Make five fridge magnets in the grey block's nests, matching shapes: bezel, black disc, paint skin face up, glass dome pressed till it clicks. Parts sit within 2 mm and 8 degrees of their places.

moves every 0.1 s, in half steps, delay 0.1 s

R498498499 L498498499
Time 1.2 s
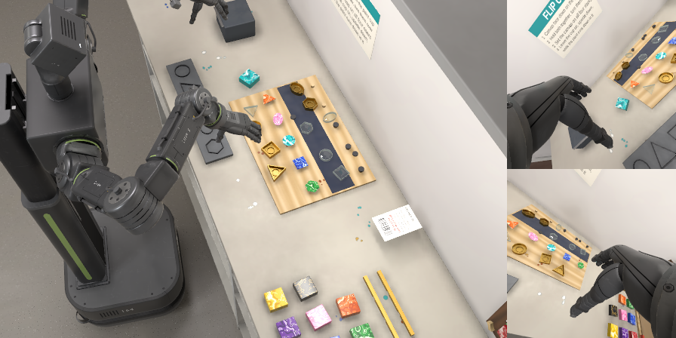C559 R489814469500600500598500520080t513490603i518589604m503590605r489590602l476588586e438767393 L467811571500600500402500480081t513510603i518411604m503410605r489410602l476412586e376760600

R498496499 L498496499
R498486499e502488501 L498486499e503488499
R498474499e502474501 L498474499e503474499
R496458499e502458501 L498458499e502458501
R496446499e500448500 L496444499e503448499
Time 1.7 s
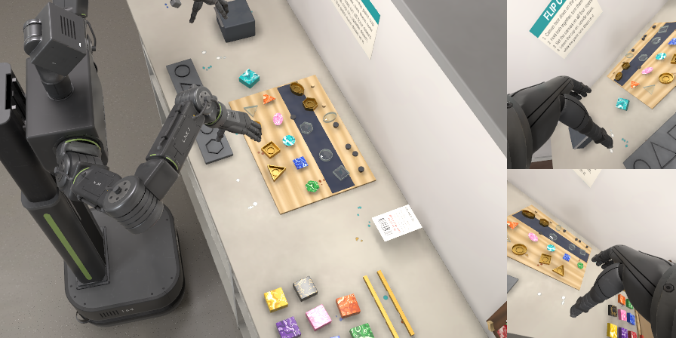C559 R489813469500600500598500520080t513490603i518589604m503590605r489590602l476588586e438765393 L467809571500600500402500480081t513510603i518411604m503410605r489410602l476412586e376759599

R496432499e499442502 L496432499e501442498
R498434499e499442502 L496432499e501440498
R498436499e501442503 L498436499e501442498
R498442499e502444501 L498442499e503444499
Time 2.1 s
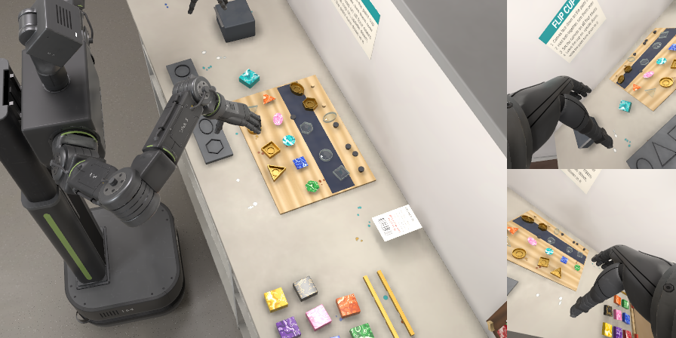C559 R489802469500600500598500520080t513490603i518589604m503590605r489590602l476588586e438754393 L467798571500600500402500480081t513510603i518411604m503410605r489410602l476412586e375748599

R498442499e502444501 L498442499e503444499
R498442499e502444501 L498442499e503444499
R498444499e502444501 L496444499e503444499
R498444499e502444501 L496444499e503444499
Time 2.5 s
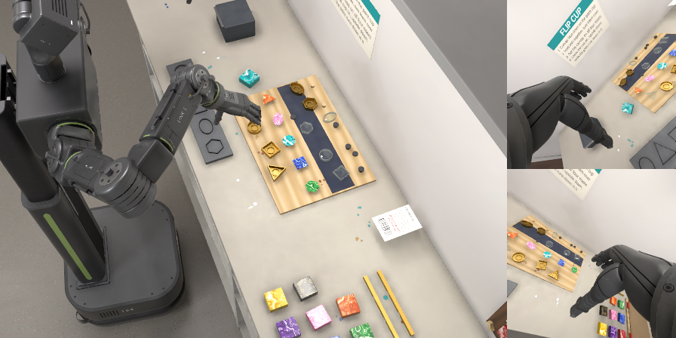C559 R489793469500600500598500520080t513490603i518589604m503590605r489590602l476588586e438745393 L467789571500600500402500480081t513510603i518411604m503410605r489410602l476412586e375739599

R498444499e502444501 L496444499e503444499
R496446499e502446501 L498444499e503444499
R496444499e500446500 L498444499e503444499
R496446499e502446501 L498446499e503446499
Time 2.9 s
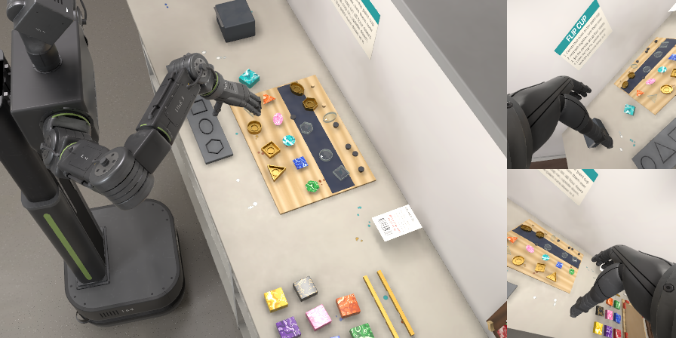C559 R489785469500600500598500520080t513490603i518589604m503590605r489590602l476588586e438739393 L467781571500600500402500480081t513510603i518411604m503410605r489410602l476412586e375732599

R498444499e502446501 L498446499e502446501
R498446499e502446501 L498446499e504446501
R498448499e502446501 L496448499e504446501
R498456499e504448500 L496456499e504446501
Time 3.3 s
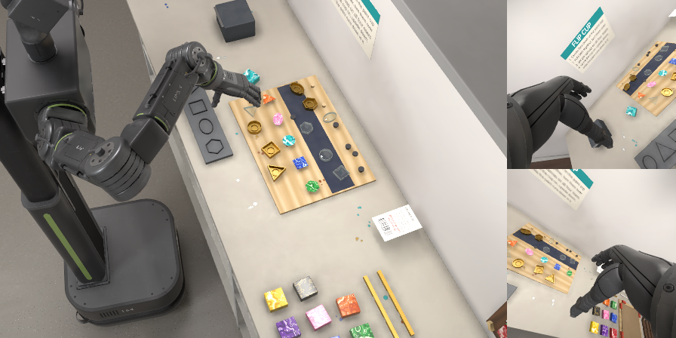C559 R489776469500600500598500520080t513490603i518589604m503590605r489590602l476588586e438730393 L467773571500600500402500480081t513510603i518411604m503410605r489410602l476412586e375724599

R498470499e503460499 L496468499e504458501
hold
hold
hold
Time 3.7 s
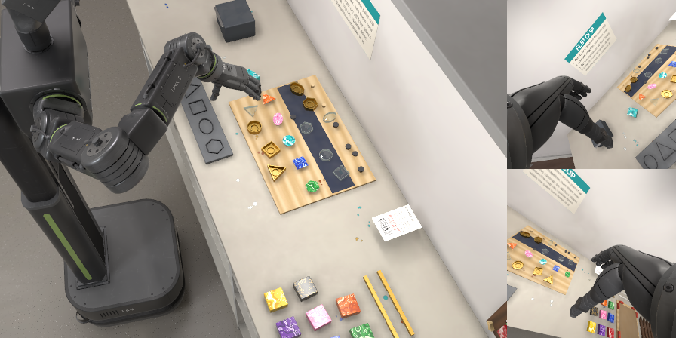C559 R489771469500600500598500520080t513490603i518589604m503590605r489590602l476588586e439723393 L467767571500600500402500480081t513510603i518411604m503410605r489410602l476412586e375717600

R496496499 L498498499
hold
hold
hold
B503496495
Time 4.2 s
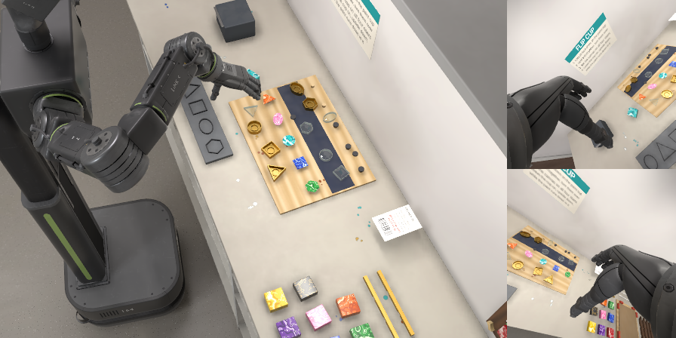C559 R489771469500600500598500520080t513490603i518589604m503590605r489590602l476588586e438723393 L467767571500600500402500480081t513510603i518411604m503410605r489410602l476412586e376717600

B508486484
R502500494 B514474470
B520464458
B525455448
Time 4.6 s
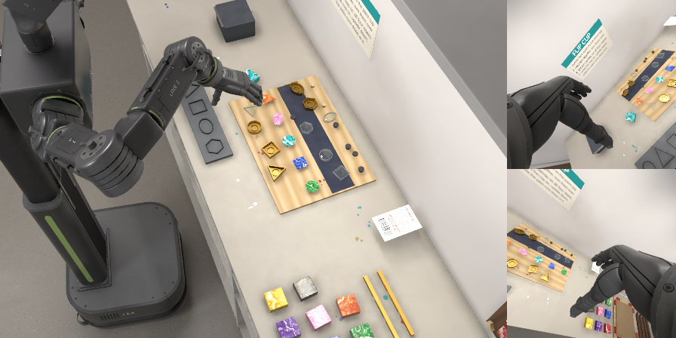C559 R491770461500600499599500515080t513490603i518589604m503590605r489590602l476588586e438723385 L473767564500600499401500485081t513510603i518411604m503410605r489410602l476412586e385716594

B528448440
B530444436
B530443434
B529444436
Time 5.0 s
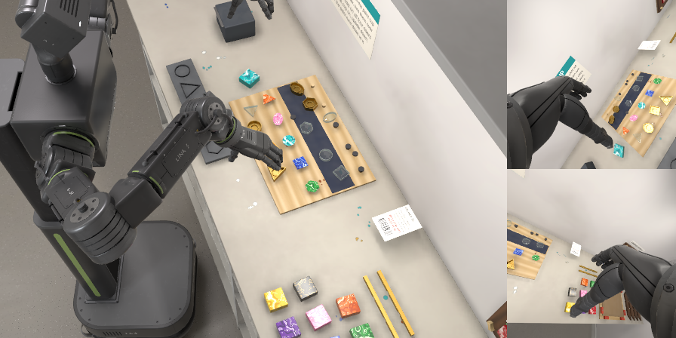C559 R502771418500600500600500498080t513490603i518589604m503590605r489590602l476588586e435723355 L501767523499600500400499501081t513510603i518411604m503410605r489410602l476412586e418716570

B527449441
B524456449
B519465459
B514476471
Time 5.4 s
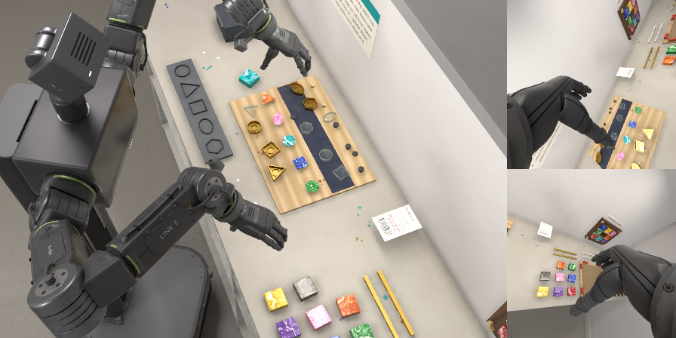C559 R502771375500600501598500481080t513490603i518589604m503590605r489590602l476588586e426723325 L520767479500600500402500519081t513510603i518411604m503410605r489410602l476412586e446717541

B507488485
hold
hold
hold
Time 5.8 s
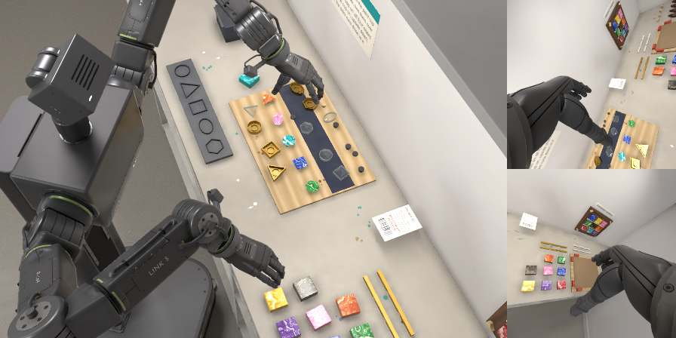C559 R501771363500600500597500476080t513490603i518589604m503590605r489590602l476588586e423723317 L524767465500600500403500524081t513510603i518411604m503410605r489410602l476412586e454717531

hold
hold
hold
L497498497
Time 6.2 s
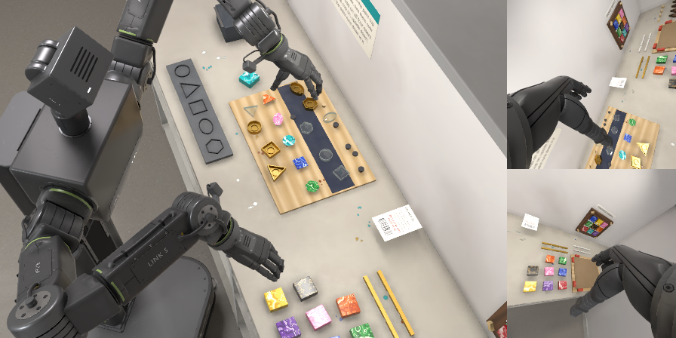C559 R501771364500600500597500476080t513490603i518589604m503590605r489590602l476588586e423723317 L524767466500600500403500524081t513510603i518411604m503410605r489410602l476412586e454716531

hold
hold
hold
hold
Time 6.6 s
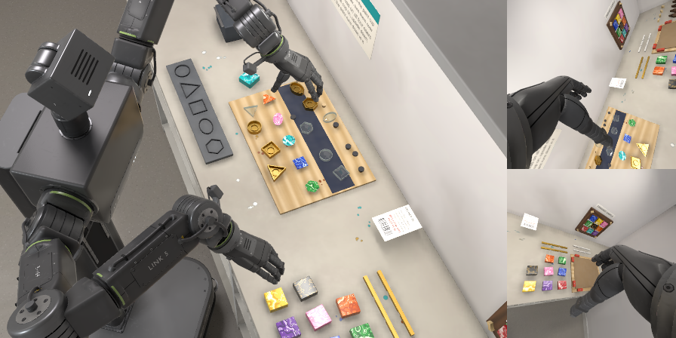C559 R501771364500600500597500476080t513490603i518589604m503590605r489590602l476588586e422723317 L524767466500600500403500524081t513510603i518411604m503410605r489410602l476412586e454716531

hold
hold
hold
Lr500502500
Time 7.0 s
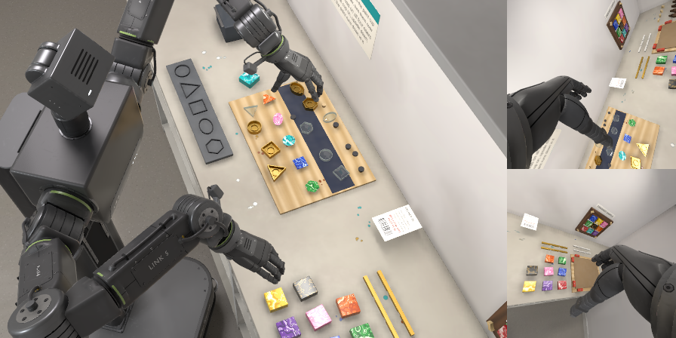C559 R501771363500600500597500476080t513490603i518589604m503590605r489590602l476588586e423723317 L525767466500600500403500524081t513510603i518411604m503410605r489410602l476412586e454716531

Li501500500m501500500r500521501l501508504
Li502500500r501546487l503534504
Lm502500500r502549465l506552486
Lr502532455l505542464
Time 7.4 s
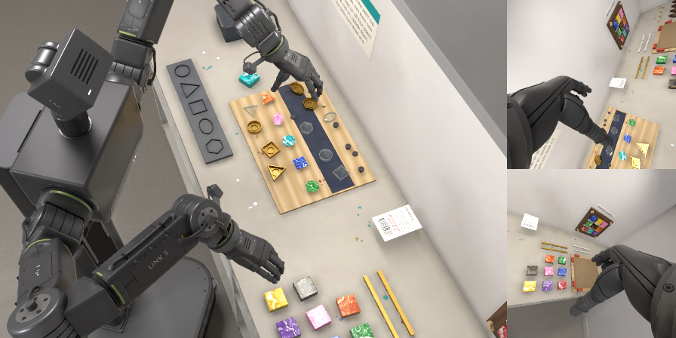C559 R501771364500600500597500476080t513490603i518589604m503590605r489590602l476588586e422723317 L524767466500600500403500524081t513510603i519411604m504410605r490435601l477425591e454716531

Ll503520464
Ll500502478
Lr500500496l500500494
L497500501l501500498
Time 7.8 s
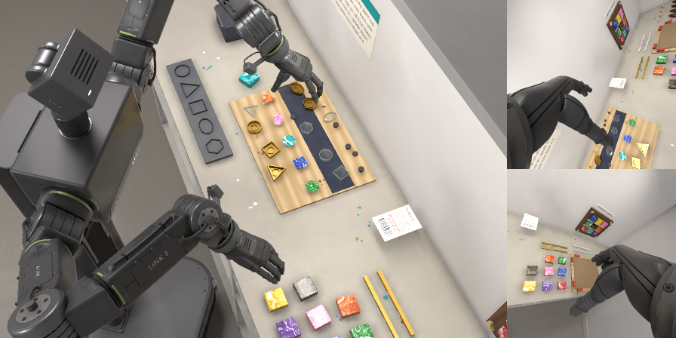C559 R501771363500600500597500476080t513490603i518589604m503590605r489590602l476588586e423723317 L524767466500600500403500524081t513511603i520411604m506410605r492467557l482468553e454716531

L502508507l500500498
L509526521503504499500l500500499e511522515
L518556541506506500500l500500499e518546531
L526592566511510500500e525576546
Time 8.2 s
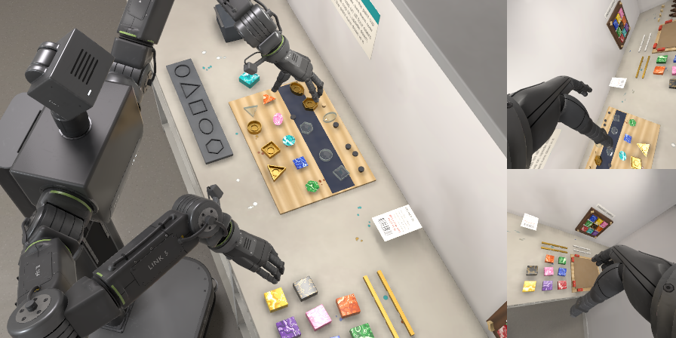C559 R501771363500600500597500476080t513490603i518589604m503590605r489590602l476588586e423723317 L525768467500600500403500524081t513511603i520411604m506410605r492467556l482468551e455717531

L528632588515514501500e524608561
L523672603519518501500e516634570
L506708612521522502500e502662574
L482726615521518502500e480682569
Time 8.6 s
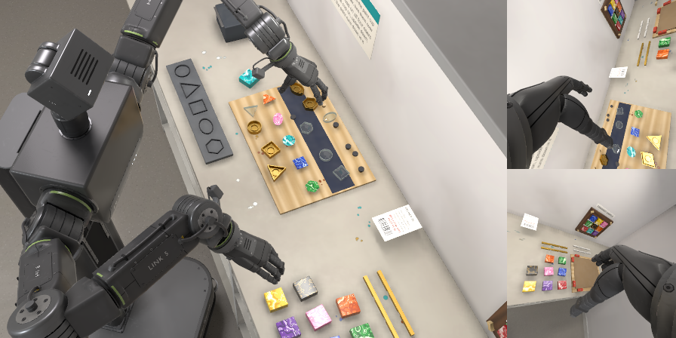C559 R501771363500600500597500476080t513490603i518589604m503590605r489590602l476588586e422723317 L530786479499600507405497531081t513511603i520411604m506410605r492467556l482468550e458732540

L460726611518504503500e455690562
L446708595510482502500e433698545
L445684560500462500500e431698523
L447660514490454498500e441690497
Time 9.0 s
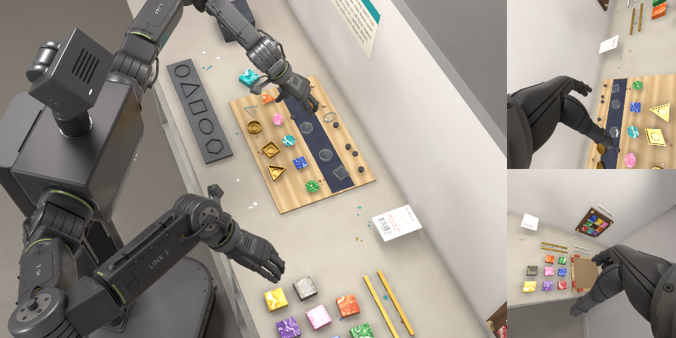C559 R501771364500600500597500476080t513490603i518589604m503590605r489590602l476588586e422723317 L525825499498599516406493532081t513511603i520411604m506410605r492467556l482468550e450771552

L455638466484456496500e459678472
L463614428482462495500e475666454
L474586406481470493500e487646444
L481560405484478492500e497618441
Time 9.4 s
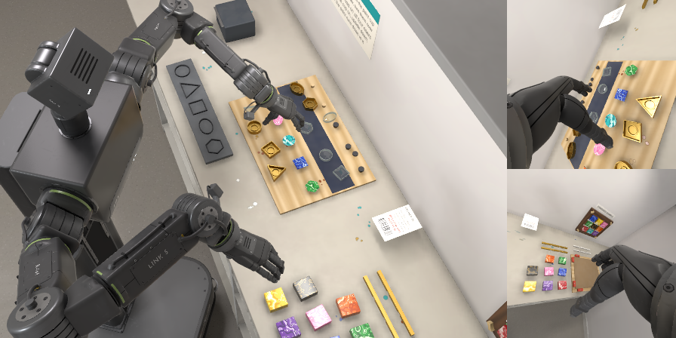C559 R501771364500600500597500476080t513490603i518589604m503590605r489590602l476588586e423723317 L519846497496600509401495512081t513511603i520411604m506410605r492467556l482468550e445792549

L487538418488486493500e502586451
L492522443491492495500
L495510468
hold
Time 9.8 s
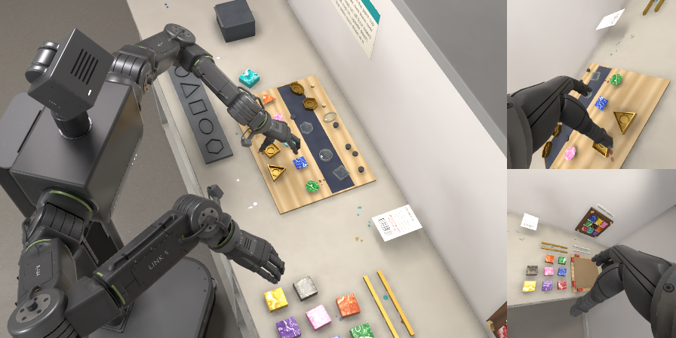C559 R501771363500600500597500476080t513490603i518589604m503590605r489590602l476588586e423723317 L517854482499600501400499501081t513511603i520411604m506410605r492467556l482468550e444809540

L497500497
hold
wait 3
L496498500
hold
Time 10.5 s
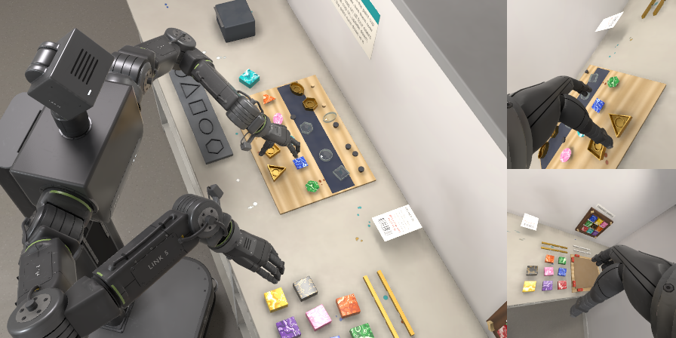C559 R501771364500600500597500476080t513490603i518589604m503590605r489590602l476588586e423723317 L517855481500600500400500501081t513511603i520411604m506410605r492467556l482468550e444809540

L496496500
hold
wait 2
L498506499500494500500t500497501i500506501m500503500
L498516499500488500500t500491501i500512501m500509500
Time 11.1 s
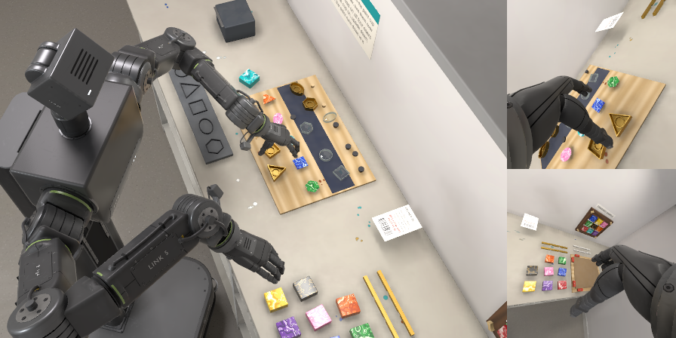C559 R501771364500600500597500476080t513490603i518589604m503590605r489590602l476588586e423723317 L517854481500600500400500501081t513511603i520411604m506410605r492467556l482468550e444809540

L498530499500478500500t500488501i500514501m500512500
L498540499500470500500t500488500i500505500m500512500
L498548499500462500500t500496500i500504500m500505500
L498550499500460500500t500496500i500503500m500505500
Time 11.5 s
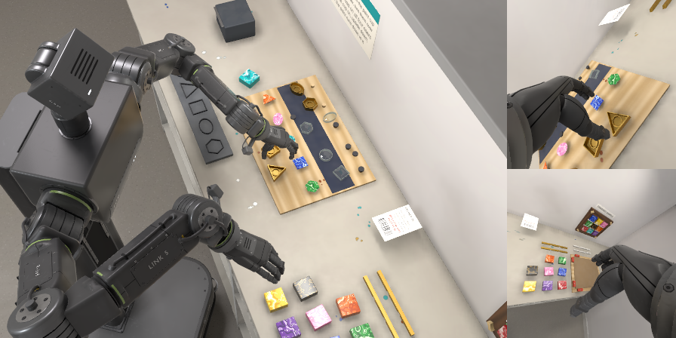C559 R501771364500600500597500476080t513490603i518589604m503590605r489590602l476588586e423723317 L517858481500600500400500491062t513498605i520425606m505423605r492467556l482468550e443813537

L498548499501464498500t500491500i500504500m500504500r500499499l500499499
L498542499501470498500t500498500i500501500m500502500r500499500
L497536501501480498500t500493500i500503500m500504500
L497532501t500502500i500499500m500499500
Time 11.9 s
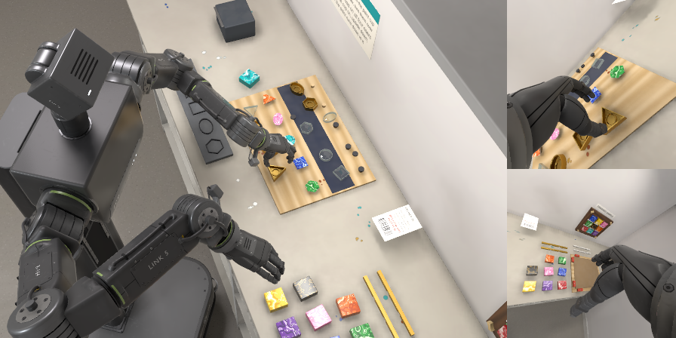C559 R501771363500600500597500476080t513490603i518589604m503590605r489590602l476588586e423723317 L517866481500600500404500471052t513492605i520428606m505428605r492466555l482467550e441821530

L496524500i500499500m500499500l500500501
hold
Lt500502500
L498500499t500499500i500502500m500502500
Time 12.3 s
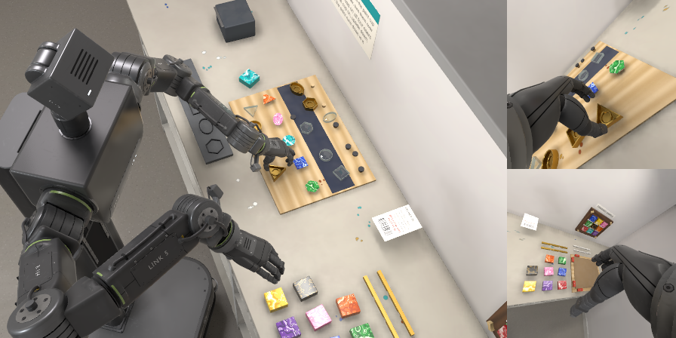C559 R501771363500600500597500476080t513490603i518589604m503590605r489590602l476588586e423723317 L516871481500600500406500467053t513493605i520427606m505427605r492466556l482467550e440823528

Lt500496500i500501500
Lt501488499i500505500m500506499r500500498l501500498
Lt500498500i500501500m500501500r500501500l501500500
Lt500503500
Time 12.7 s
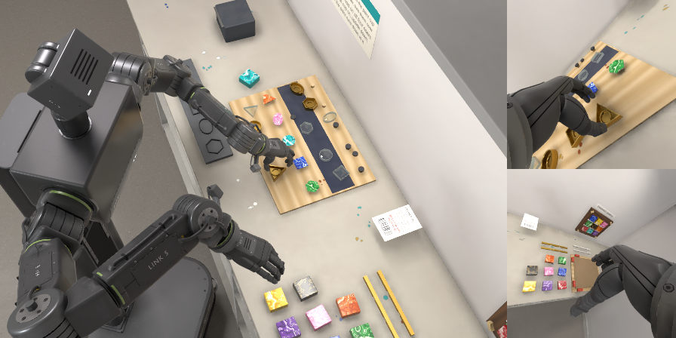C559 R501771363500600500597500476080t513490603i518589604m503590605r489590602l476588586e423723317 L516871481500600500406500467043t513487604i520430606m505431605r492466555l482467549e440824528

Lr500500501
hold
hold
L497512501
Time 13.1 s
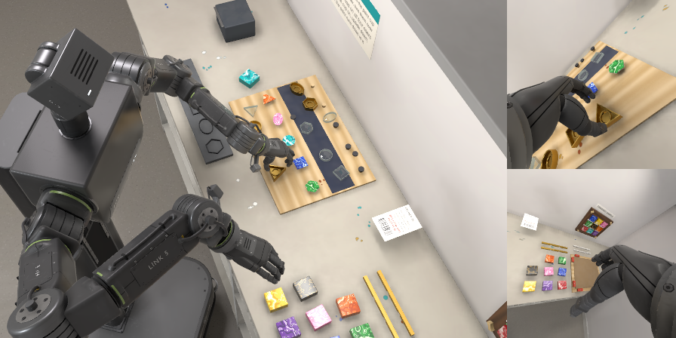C559 R501771363500600500597500476080t513490603i518589604m503590605r489590602l476588586e423723317 L516871481500600500406500467049t513491605i520430606m505430605r492466556l483467550e440824528

L497524501
L496532499
L496530499t500497500i500502500m500503500
L498522499t500495500i500504500m500505500
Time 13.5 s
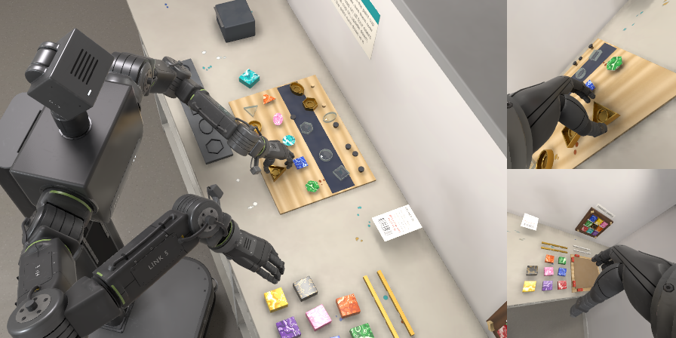C559 R501771363500600500597500476080t513490603i518589604m503590605r489590602l476588586e423723317 L516875481500600500406500467048t513491605i520430606m505430605r492466556l483467550e439825527

Lt500495500i500504500m500505500
Lt500495500i500505500m500505500
Lt500499500i500505500m500505500
L497500501t500501500i500505500m500500499
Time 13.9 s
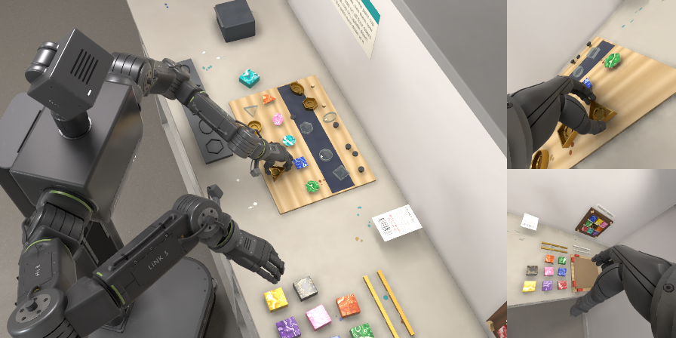C559 R501771363500600500597500476080t513490603i518589604m503590605r489590602l476588586e423723317 L516876481500600500406500467040t513488605i520435606m505436606r492466556l483467550e439825526

Li500506500m500499500
Li500506500
Li500507500
Lt500495499i500502499m500502499
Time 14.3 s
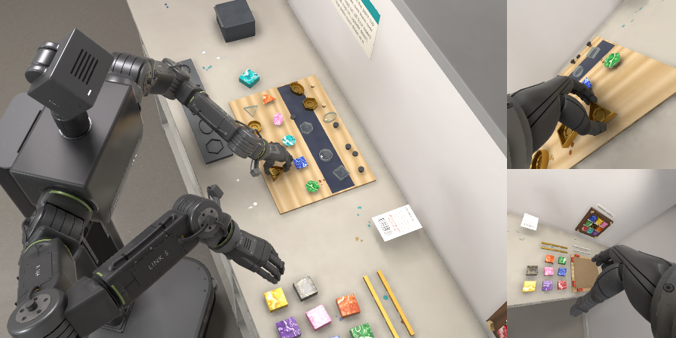C559 R501771363500600500597500476080t513490603i518589604m503590605r489590602l476588586e423723317 L516877481500600500406500467040t513490605i520439606m505435605r492466556l483467550e439825526

Lt500489499i499502499m500505499r500500498l500500498
L498488499t501485498i499503498m500507498
L497466501t501489499i499504499m500505499r500500497l500500498
L484446515t501493499m500504499l500500498e501472530
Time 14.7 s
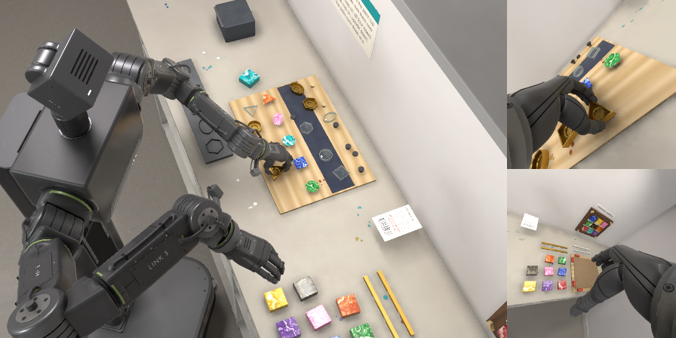C559 R501771363500600500597500476080t513490603i518589604m503590605r489590602l476588586e423723317 L516876481500600500406500467036t513486604i520439605m505436605r492466554l482467549e439825526

L462438543r500500498
L436446572r500500498l500500498
L417466593500498500500t501492499i499505499r500500498
L407482603t501490499m500505499r500500498l501499498
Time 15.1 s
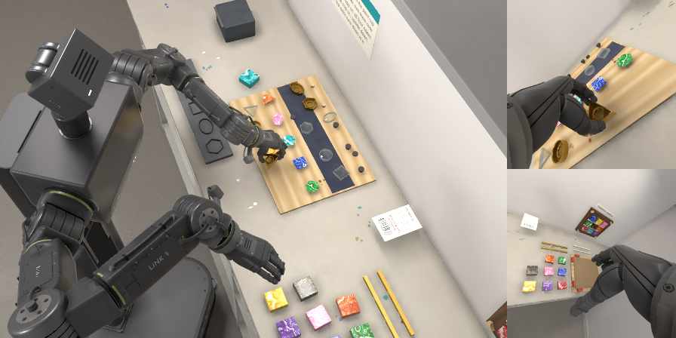C559 R501771363500600500597500476080t513490603i518589604m503590605r489590602l476588586e423723317 L510867489500600500406500467036t513487604i520439605m505436605r492466551l482467546e436818534

L403494608t501489499i499506499r500500498
L401496608r500500498l500500498
L402498606t501488498i499508499m501507499r500499498l500500498e391402538
L402498606e355436504
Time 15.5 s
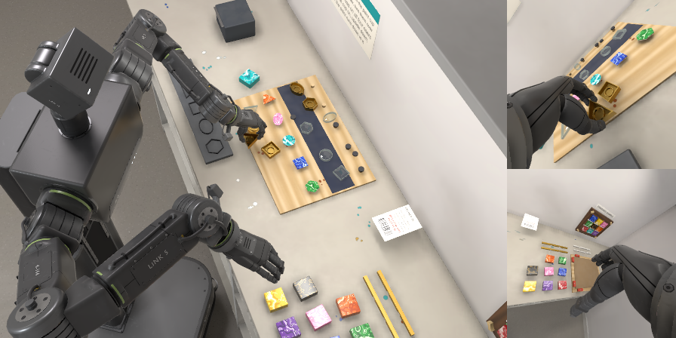C559 R501771364500600500597500476080t513490603i518589604m503590605r489590602l476588586e423723317 L493866508500600499406500466035t513486604i521440605m505437605r492466549l482466544e419796550

L402498610502498501500e317478462
L400498616e293516414
L397498617503496499500r499499499l500499500e300536380
L395498616e329540364
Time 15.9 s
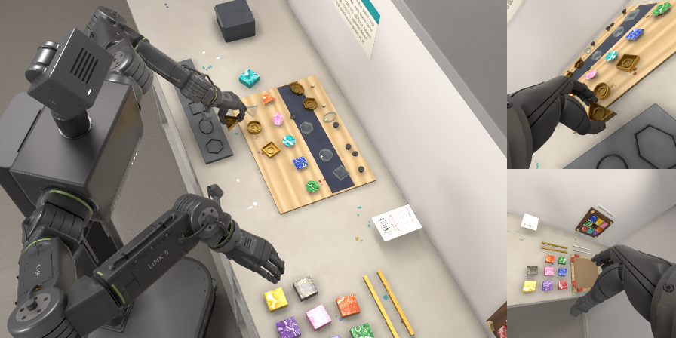C559 R501771364500600500597500476080t513490603i518589604m503590605r489590602l476588586e423723317 L478866525500600499406499466035t513487604i521440606m505437605r492465548l482466543e389795540

L396498614e368532370
L399500613503498499500e403524386
L399500613503498499500e429516406
L403500608503498499500e451510428
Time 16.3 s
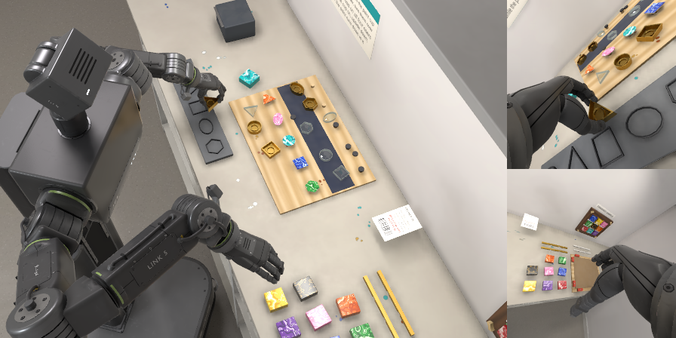C559 R501771363500600500597500476080t513490603i518589604m503590605r489590602l476588586e423723317 L464866541500600499407500464035t513487604i521440606m505437605r491465547l482465543e374798526

L409500602e466506448
L423502584e481504467
L443508564e492510477
L463510540e498512484
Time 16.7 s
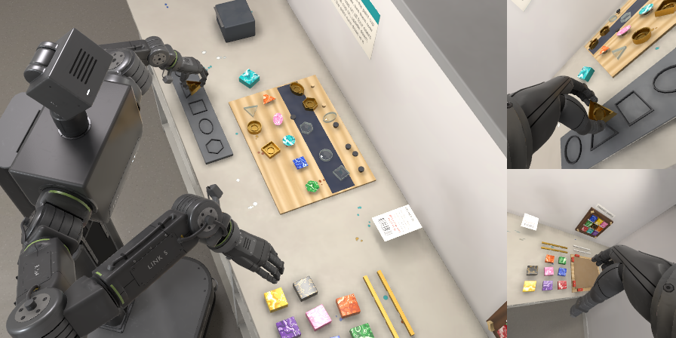C559 R501771364500600500597500476080t513490603i518589604m503590605r489590602l476588586e423723317 L450866557501600499407501464035t513487604i521440606m505437605r491465547l482465543e367799516

L481508521e499508491
L493504508502498501500
Lt501491499i498505499m500504499r500499500
hold
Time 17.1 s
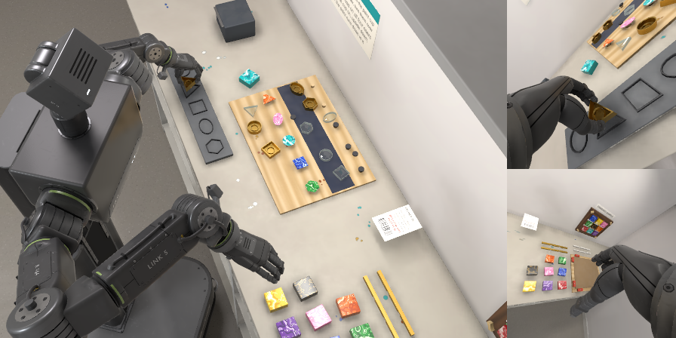C559 R501771364500600500597500476080t513490603i518589604m503590605r489590602l476588586e423723317 L447867561501600500407501463035t513487604i521440606m505437605r491464547l482465543e367801514

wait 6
L501500498
hold
hold
hold
